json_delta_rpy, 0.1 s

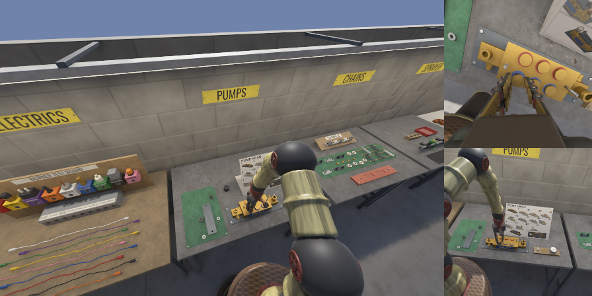R 510 30 94, 0 0 -100, 71 -70 0, 30. Base. Camera 62 197 1058, 72 5 -69, 7 -100 0

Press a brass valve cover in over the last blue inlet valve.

{"arm": {"position": {"x": 0.1, "y": 0.7, "z": -0.9}, "grip": 0.00}}
